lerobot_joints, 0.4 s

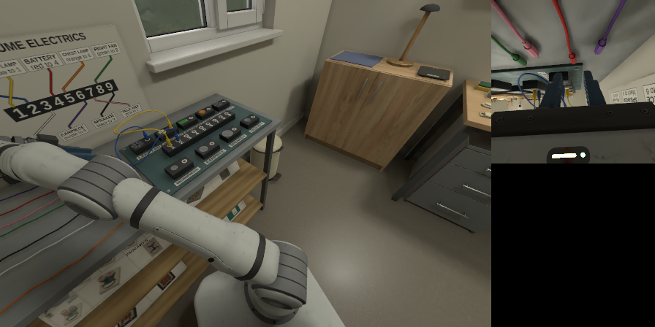R joints -50 55 38 -47 107 -71, 595 398 855, 32 -70 -64, 91 42 0, 30. Torso joints 212. Base. Camera -3 116 1245, 63 -29 -71, -42 -91 0
{"j1.pos": -50.1, "j2.pos": 55.3, "j3.pos": 37.5, "j4.pos": -46.6, "j5.pos": 107.3, "j6.pos": -70.7, "grip.pos": 27, "t1.pos": 211.7, "forward.pos": 0.0, "left.pos": 0.0, "turn_left.pos": 0.0}

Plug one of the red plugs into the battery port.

{"j1.pos": -50.1, "j2.pos": 54.9, "j3.pos": 39.3, "j4.pos": -46.5, "j5.pos": 106.1, "j6.pos": -70.0, "grip.pos": 27, "t1.pos": 211.7, "forward.pos": 0.3, "left.pos": 0.0, "turn_left.pos": 0.0}
